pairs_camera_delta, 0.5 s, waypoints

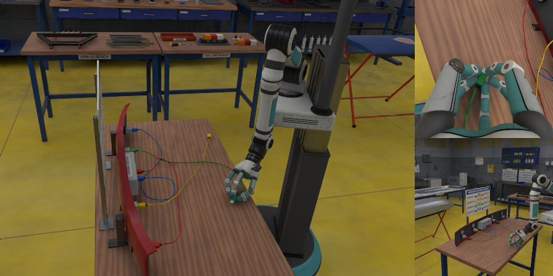R 107 226 1395, -46 85 -25, -70 -18 69, 23, tips 0 -20 143, 17 -6 142, 10 13 141, -10 19 143, -18 -9 143. Base. Camera 910, 7 -87 -50

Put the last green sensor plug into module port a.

position x=+0 y=-10 z=-6 rotation rx=+0.0 ry=-0.1 rz=+0.0 grip=-19 thumb thumb_x=+0 thumb_y=+2 thumb_z=+0 index index_x=-3 index_y=+1 index_z=+0 middle middle_x=-1 middle_y=-1 middle_z=+0 ring ring_x=+2 ring_y=-8 ring_z=-2 little little_x=+6 little_y=+5 little_z=-2 | base forward=+0 left=+0 turn_left=+0.0
